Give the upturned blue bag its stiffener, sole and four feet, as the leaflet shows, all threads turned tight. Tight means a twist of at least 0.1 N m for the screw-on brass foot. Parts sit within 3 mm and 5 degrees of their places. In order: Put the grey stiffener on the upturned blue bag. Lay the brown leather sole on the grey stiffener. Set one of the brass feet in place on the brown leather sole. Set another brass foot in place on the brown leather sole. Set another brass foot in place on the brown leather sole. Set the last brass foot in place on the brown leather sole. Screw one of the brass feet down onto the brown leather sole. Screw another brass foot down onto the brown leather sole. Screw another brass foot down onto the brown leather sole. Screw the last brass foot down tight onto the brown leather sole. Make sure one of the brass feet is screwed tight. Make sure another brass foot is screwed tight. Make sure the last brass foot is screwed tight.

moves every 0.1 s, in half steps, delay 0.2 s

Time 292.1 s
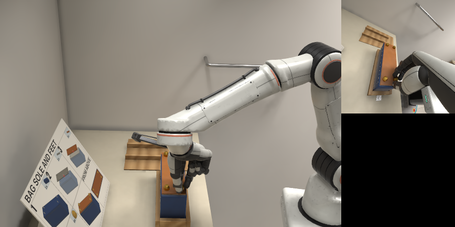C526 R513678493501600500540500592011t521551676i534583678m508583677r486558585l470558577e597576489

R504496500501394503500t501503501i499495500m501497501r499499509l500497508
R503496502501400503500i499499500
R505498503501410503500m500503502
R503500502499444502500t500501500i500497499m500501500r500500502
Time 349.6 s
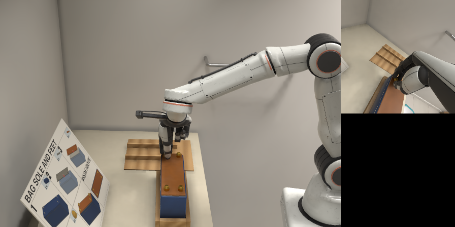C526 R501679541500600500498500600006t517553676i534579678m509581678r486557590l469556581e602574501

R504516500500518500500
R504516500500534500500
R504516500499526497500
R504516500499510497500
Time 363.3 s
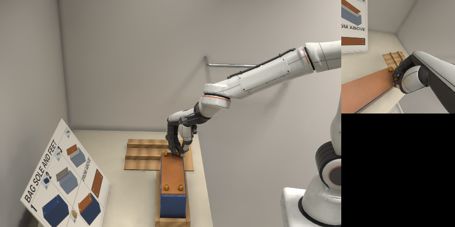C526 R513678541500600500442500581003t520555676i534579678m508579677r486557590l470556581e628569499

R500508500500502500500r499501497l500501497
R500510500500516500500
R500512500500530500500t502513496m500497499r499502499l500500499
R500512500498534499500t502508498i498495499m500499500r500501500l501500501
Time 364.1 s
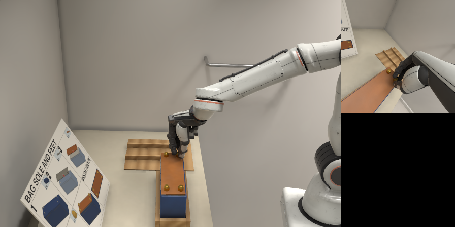C526 R512679541499600500466499594005t518554676i534579677m509581677r486558586l470557578e622569500

R502518501499538497500
R503516499498536499500
R503516499500536500500
R504516500499538497500
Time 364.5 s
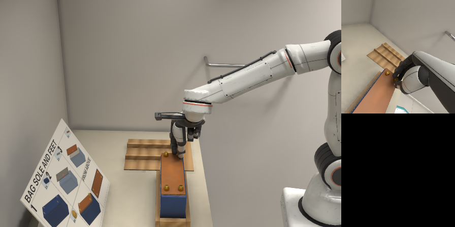C526 R512679541499600500491500600005t516554676i534579677m509582678r486558588l470557580e615571500

R504516500499536497500
R504516500499524497500
hold
hold
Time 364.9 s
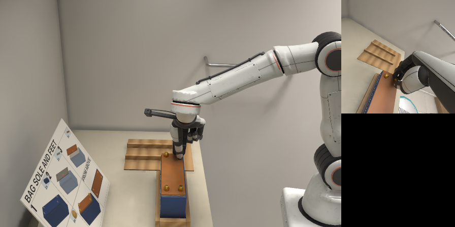C526 R512679541499600501516500599005t516554676i534578677m509583678r486558588l470557580e607572500

R504514500498518499500t506506499i499498500m500495498
R503516499498534499500t506507498
R503516499498526499500
Rt507508498i499497500m500494498r500500499l500500499
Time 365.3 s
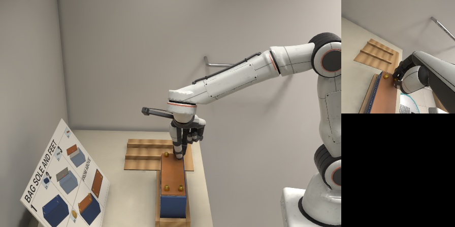C526 R512679541499600500525500597005t515554676i534578677m509582678r486558588l470557580e604573500

hold
Rt508510498i499497499m500493498
Rt506508498m500495498
R503502499t502503499i500499499m500498499
R502492501501496498500t500499500i500501500m500501500
R502490501501466498500t500498500i500502500m500501500
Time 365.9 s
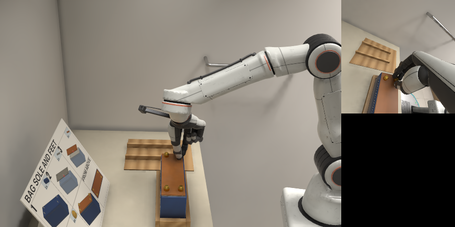C526 R512679541499600500532500595005t515554676i534577677m509582678r486558587l469557579e601574501

R503490499500434500500t500498500i500503500m500502500
R504492500499420502500t500498500i500503500m500503500
R504496500500416500500t501495500i500506500m500505499r500500501l500500501
R504498500502416501500t504495501i500506501m500503500r500500503l500500502
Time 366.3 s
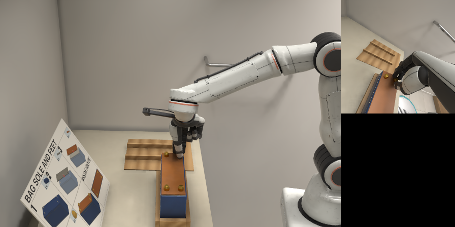C526 R512678541501600500508500600009t514552676i534579677m509584678r486558587l469557579e609572500

R504498500501422503500t505496501m500501500l501499504
R505504503501452503500t505498501r500500503
R503510504501482503500t504504500i500498500m500497500r500499504l501499503
R502512501499498502500t502506500i500495500m500495500l500500502
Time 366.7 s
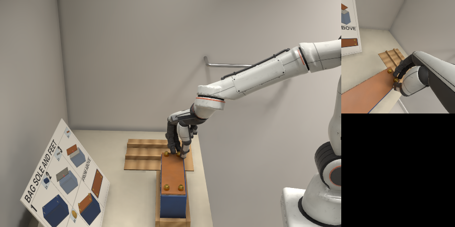C526 R513678540501600500448500585019t518546676i534586678m509588678r486558590l469556581e626569499

Ri500495500m500495500
Rt501504500i500495500m500495500
Rt501505500i499500500m500499500
Rt501505500
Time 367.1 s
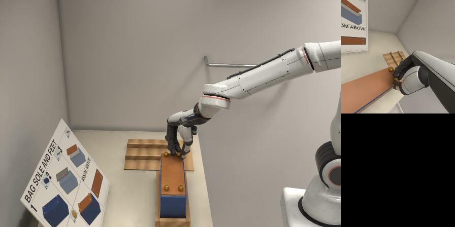C526 R513679541500600500441500581012t520550677i534583678m509584678r486557594l470556584e627569499

Rt501506499
Rt502507498i499494498m500495498r500500499
Rt503518493i498487496m499488495r500501496l501500497
Rt504529488i497482493m499483492r500500496l501501496
Rt505532486i497482493m499483492r500500496
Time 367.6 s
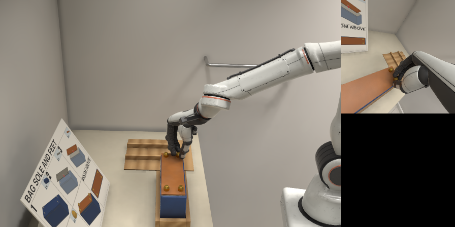C526 R513679541500600500442500581008t520553677i534582678m509583678r486557593l470556584e627569499

Rr500500496l501501496
Rt505531487r500500496
Rt504529488i496485494m498485493r500501496l501501497
R499510502500502500500t504523491i496488496m498487494r499501496l500501497
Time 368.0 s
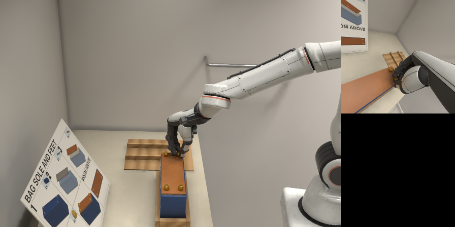C526 R513679541500600500442500581003t520555676i535579677m510581678r486557588l470557579e628569499

R499510502500516500500t504520493i497489496m499489495r499501496l500501497
R502512501500530500500t504516495i498492497m500493497r499501497
R502514501500536500500t504511497i498494498m500495498r500502499
R500516500498536499500t504506498i498497499m500497499r500501502l500499501
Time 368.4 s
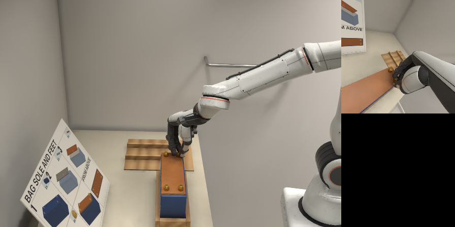C526 R513679541499600500448499585003t519555676i534579678m508580677r486558583l470558575e627569499

R502518501499536497500t504504499i499498499m500498499r500500503l501499503
R502518501499538497500r500499504l501499504
R502518501499538497500
R502516501499538497500i499499500r500499503l500499502
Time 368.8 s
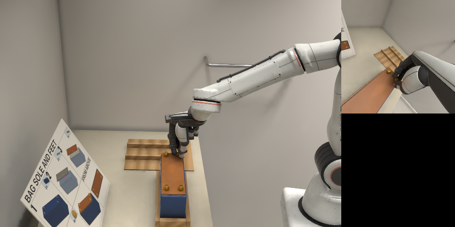C526 R512679541499600500471499596005t517554676i534579677m509582678r486559585l470557577e621570500

R504516500500538500500
R503516499500538500500l500500501
R503516499499538497500i499498500
R502516501499536497500t507505499
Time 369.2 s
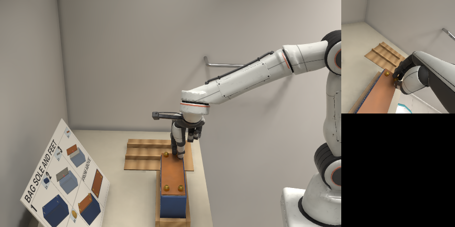C526 R512679541499600500498500600005t515554675i534579677m509582678r486558588l469556580e613571500

R504516500499522497500t507507499i499498499m500495498l501500500
hold
R504514500t507509498i499496499m500494498r500501499l501500499
hold
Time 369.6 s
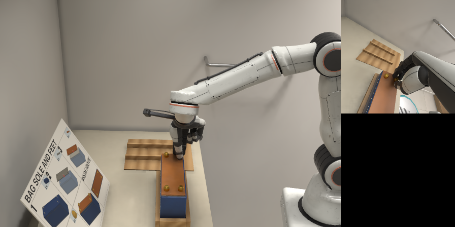C526 R512680541500600500517500599006t515554675i534579678m509583678r486558589l470556580e606573500

R504514500500506500500t507510497i499495498m500492497r500501498
R503516499500520500500t507512497i498495498l500500499
R503516499498532499500
R503516499499524497500t508513496i498494498m499491497r499500499l500501499
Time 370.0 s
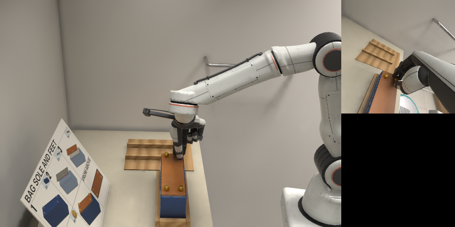C526 R512680541499600500520500598005t515554675i534579678m509583678r486559587l470556579e606573500

Rt509514496r499500499
hold
Rt509516495i498493497m499490496r500500498l501500499
R504512500t507512497i499495498m499492497r500500499
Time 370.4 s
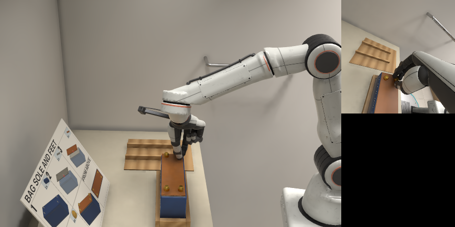C526 R512680541500600501532499595004t514555675i534578677m509583678r485559586l469557578e601574501

R504500500t502504499i499498499m500497499l500500499
R504488500t500499500i500501500m500501500r500500501l500500501
R504486500t500498500i500501500m501502500
R504490500499502502500t500498500i500502500m500502500
R503492499t500497500i500503500m500503500
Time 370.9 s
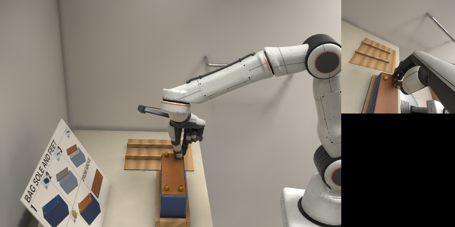C526 R512678541501600500532500595006t513554675i534579677m509583678r486558586l469557578e601574501

R502488501
R503472499t503491501i500509501m500507500r500499503l500499502
R505456496500498500500t505486501i500514501m500512500r500500503l500500502
R505438487500486500500t506481501i500518500m500516500r500500503l500500502
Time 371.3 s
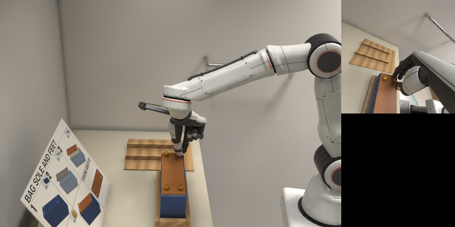C526 R512676540500600500533500594011t513551675i534582677m509586678r486558586l469557578e602574500

R507428479500472500500t505481501i500519500m500518500r500500503l501500502
R510424474500462500500t503482500i500518500m500517500r500499504l501500502
R513428473501460498500m500510500r500500503l501500502
R510444478500470500500r500500503l501500502
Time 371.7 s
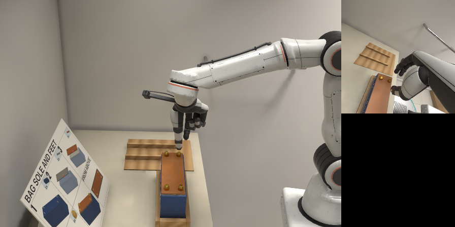C526 R513662537500600500519500598053t520530677i534603678m509605678r486558590l469557581e610571499

R506464485500482500500
R502484492r500499501l500499501
R502494497l500499501
hold
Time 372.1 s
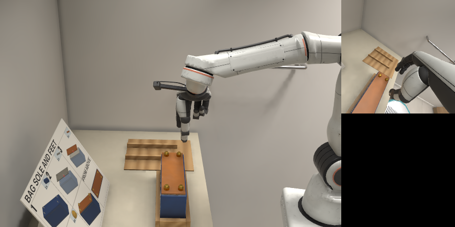C526 R515652533500600500499500600070t521521676i534612678m509612678r486558594l470557583e622570499

hold
hold
hold
hold
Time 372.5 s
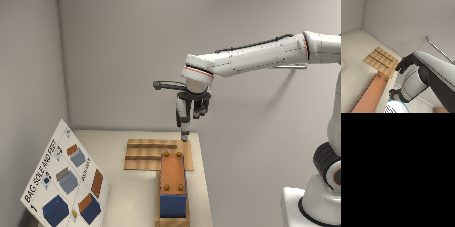C526 R515651532500600500499500600070t521521676i534612678m509612678r486557594l469556584e622570499

hold
hold
hold
hold
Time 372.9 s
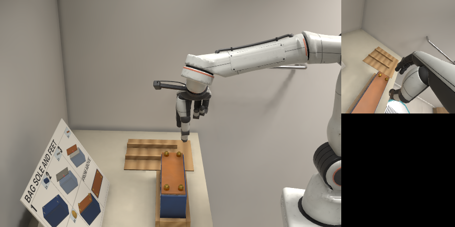C526 R515652532500600500499500600070t521521676i534612678m509612678r486557594l469556584e622570499

done
